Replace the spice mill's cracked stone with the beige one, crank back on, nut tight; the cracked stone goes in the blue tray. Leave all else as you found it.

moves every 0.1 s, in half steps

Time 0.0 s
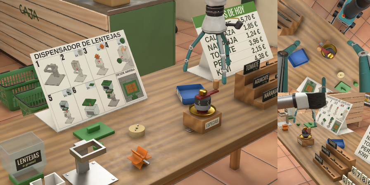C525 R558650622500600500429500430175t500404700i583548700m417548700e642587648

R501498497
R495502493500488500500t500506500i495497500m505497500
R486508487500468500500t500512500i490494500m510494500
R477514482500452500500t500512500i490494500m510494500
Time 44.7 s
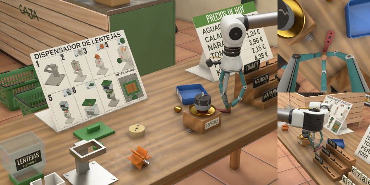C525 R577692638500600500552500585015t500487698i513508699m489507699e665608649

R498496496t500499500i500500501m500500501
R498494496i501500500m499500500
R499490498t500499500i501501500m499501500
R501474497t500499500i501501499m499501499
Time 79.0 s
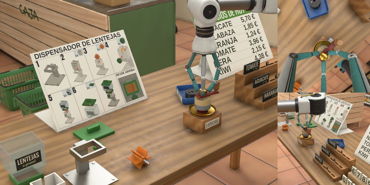C525 R549666616500600500578500437035t500476700i520512700m479512700e631598647

R500498496500362500500
R500496496500360500500
R501496497501360502500e504500500
R501496497500362500500
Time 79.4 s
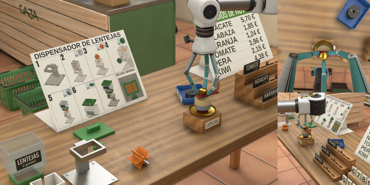C525 R549666616500600500596500529035t500476700i521512700m479512700e631599647

R499498498500362500500
R498498496500362500500
R498498496500362500500
R501496497500362500500
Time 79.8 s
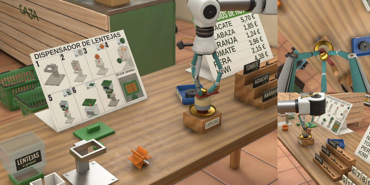C525 R549665616500600500550500586035t500476700i521512700m479512700e631599647

R501496497500360500500e507498501
R501496497500360500500
R499496498500362500500
R498498496500362500500
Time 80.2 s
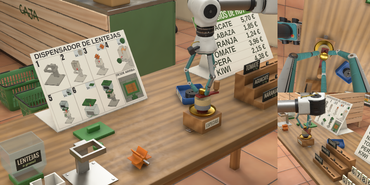C525 R549665616500600500457500590035t500476700i521512700m479512700e632599647

R499498498500362500500
R501498497500362500500
R501496497500370500500
R501498497500408500500
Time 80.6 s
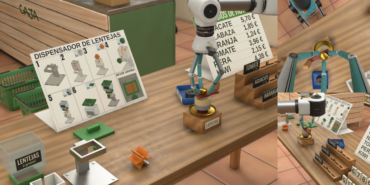C525 R549665616500600500404500530035t500476700i521512700m479512700e632600647

hold
hold
hold
hold
R498498496502502499500t500506500i495497500m505497500
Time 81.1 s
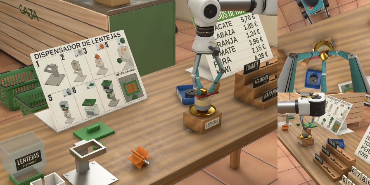C525 R549665616500600500402500519035t500476700i520512700m479512700e632600647

R498498496502506499500
R500496496500508500500t500506500i495497500m505497500
R501496497500516500500t500503499i496498499m504498499
R501498497500552500500t500509497i490494496m510494496e505494502
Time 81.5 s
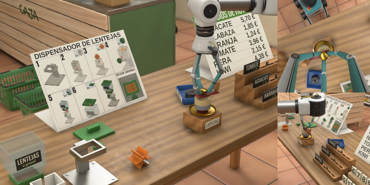C525 R549665616500600500403500526027t500481700i518510700m483511700e631600647

R499498498500596500500t500513495i483491493m516489493
R498498496500626500500t500514495i481490493m517488493
R498496496500636500500i482491493
R500496496500638500500m516489494
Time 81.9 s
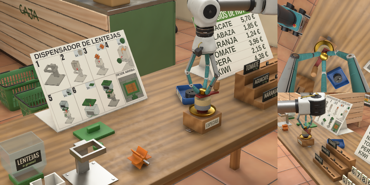C525 R549665616500600500447500585024t500482699i517509699m484510699e631599647

R501496497500638500500
R501496497500638500500t500513496e504496500
R501496497500638500500
R501496497500638500500
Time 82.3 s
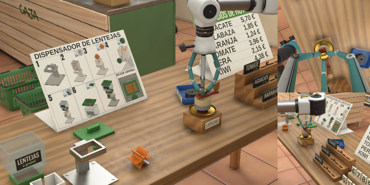C525 R549665616500600500529500596024t500482699i517509699m484510699e631599647

R501498497500638500500
R501498497502638499500
R501498497502638499500
R501496497502638499500e503494501
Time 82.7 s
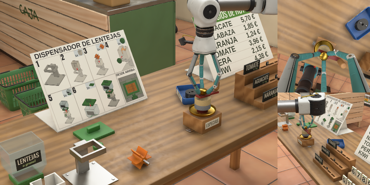C525 R549666616500600500587500550024t500482699i516509699m484509699e631599647

R501498497500640500500
R501498497500640500500
R501498497500638500500
R501498497500638500500
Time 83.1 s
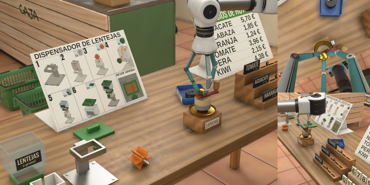C525 R549666616500600500590500457024t500482699i516509699m484509699e632598647

R501498497500638500500e504494500
R501498497500638500500
R500498496502638499500
R500498496500638500500
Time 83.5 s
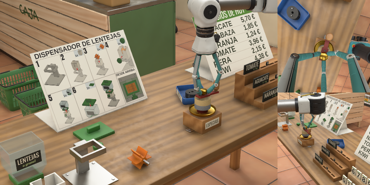C525 R549666616500600500527500404024t500482699i516509699m484509699e632597647

R500498496500638500500
R501498497500640500500i483492494
R501498497500632500500
R500498496500592500500
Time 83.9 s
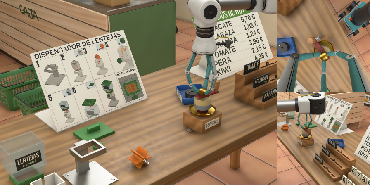C525 R549666616500600500447500415024t500482699i516510699m484509699e632597647

hold
hold
hold
hold
R499498498499498498500t500507498i492496497m508494497
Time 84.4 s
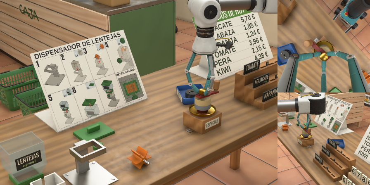C525 R549666616500600500438500422024t500482699i516510699m483509699e632597647

R499498498500494500500t500501500i500500501m500500501
R499498498500492500500t500499500i501500500m499501500
R500498496500484500500t500498500i501501500m499501500e503496501
R500498496500448500500t500498499i501501499m499501499
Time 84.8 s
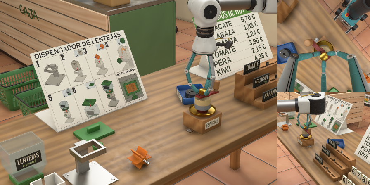C525 R549666616500600500441500420028t500480699i517511700m482510700e632597647

R499498498500404500500t500497500i502501500m498501500
R499496498500374500500m498501500
R499496498500366500500i502501500m498501500
R500498496500364500500t500499500
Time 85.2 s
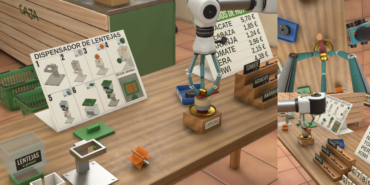C525 R549666616500600499494499400033t500477699i519512699m480511700e631598647

R501498497501362502500i502500500e504500500
R501498497501362502500
R501496497501362502500
R500498496502362499500
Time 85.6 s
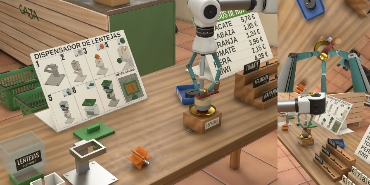C525 R549666616500600500579500438035t500476699i521512699m479512699e632598647

R499498498502362499500
R499498498500362500500
R499496498500362500500
R501496497500362500500e505500502
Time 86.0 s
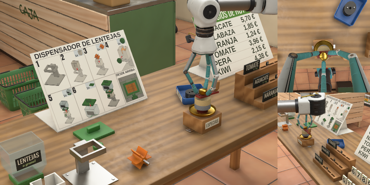C525 R549666616500600500598500519035t500476699i521512699m479512699e631599647

R500498496500362500500
R500498496500362500500
R500498496500362500500
R499496498500362500500
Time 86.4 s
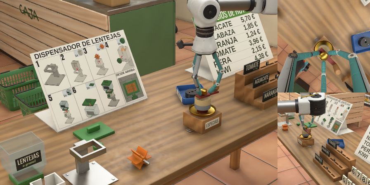C525 R549666616500600500559500581035t500476699i521512699m479512699e631599647

R499498498500362500500e504500500
R499498498500362500500
R501498497500362500500
R501498497500364500500
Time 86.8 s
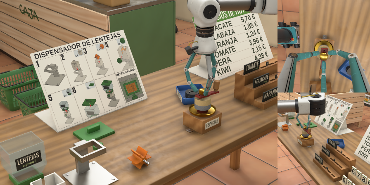C525 R549665616500600500467500594035t500476699i521512699m479512699e631599647

R501498497500364500500
R498498496500362500500
R500496496500370500500
R499496498500410500500
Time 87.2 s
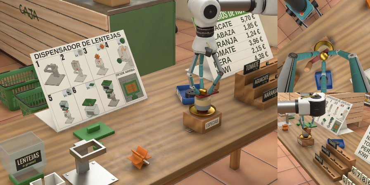C525 R549665616500600500412500547035t500476699i521512699m479512699e631600647

R501498497500454500500
hold
hold
hold
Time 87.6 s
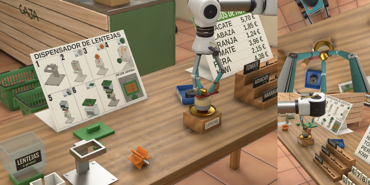C525 R549665616500600500402500519035t500476699i521512699m479512699e632600647

R499498498500504500500t500502500i498499500m502499500e503494501
R499498498500506500500t500504500i496498500m504498500
R499496498500508500500t500504500m504498500
R500496496500516500500t500504500i496498500m504498500
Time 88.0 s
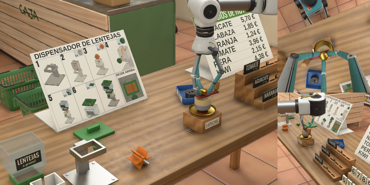C525 R549666616500600500402500522029t500480699i518510699m482510699e632599647

R500496496502554499500t500501499i497499499
R500498496502596499500t500506498i491495497m509495497
R499498498500624500500t500511496i484492494m515490494
R499498498500634500500t500513496i482492494m517488493
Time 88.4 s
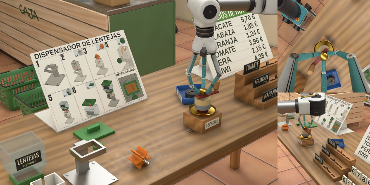C525 R549666616500600500424500565025t500481698i517508699m484510699e631599647

R501498497500638500500m516488493
R501498497500638500500m515489494e504496500
R501496497500638500500
R501496497500638500500i483494494m515488494
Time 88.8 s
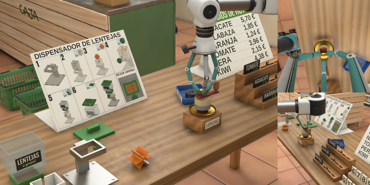C525 R549666616500600500509500600024t500482698i517508699m484510699e631599647

R501498497500638500500
R501498497502638499500
R501496497502638499500
R500496496502638499500e503496501
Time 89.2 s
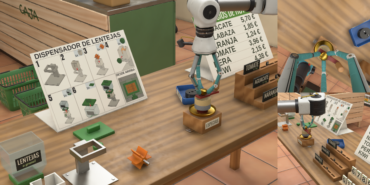C525 R549666616500600500575500567024t500481698i517508699m484509699e631599647

R501498497500638500500
R501498497500638500500
R501498497500638500500
R500498496500636500500
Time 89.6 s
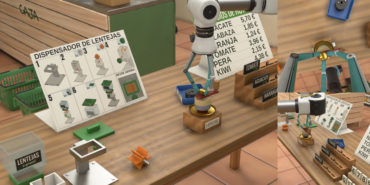C525 R549666616500600500597500477024t500482698i516508699m484509699e632599647

R500498496502636499500e500494500
R500498496502638499500
R500496496500638500500
R501498497500638500500
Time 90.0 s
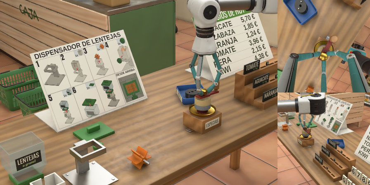C525 R549666616500600500547500412024t500481698i516508699m484509699e632598647

R501498497500638500500
R500498496500638500500e502494499
R498498496500638500500
R499498498500630500500
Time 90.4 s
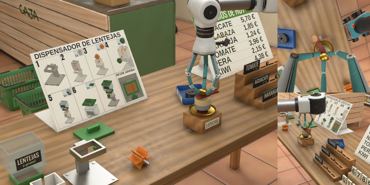C525 R549666616500600500464500407024t500482698i516509699m484509699e632597647

R499498498500590500500
R499498498500546500500t500511497i483495495m515488493
hold
hold
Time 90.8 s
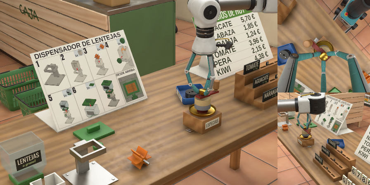C525 R549666616500600500438500421024t500482698i516509699m483509699e632597647

hold
R499498498500496500500t500508497i488495496m512491495
R501498497500494500500t500503499i496498499m504497499
R501498497500492500500t500499500i501500500m499500500
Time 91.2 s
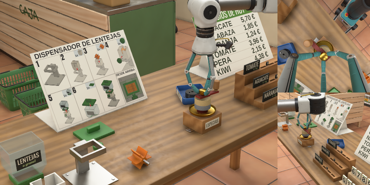C525 R549666616500600500440500420026t500481698i516510699m483509699e632597647

R499498498502484499500t500499500i501501500m499501500
R498498496502446499500t500498500i502501500m499501500
R498498496500404500500t500498500m499501500
R500498496500374500500
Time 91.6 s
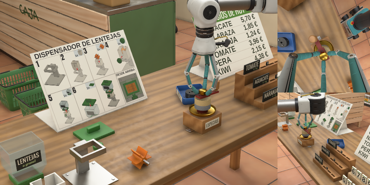C525 R549666616500600500475500403030t500478698i518511699m481510699e631597647

R501498497500364500500
R501496497500362500500i502501500m499501500
R501496497500362500500t500499501e503498501
R501496497500362500500t500498501m499501500
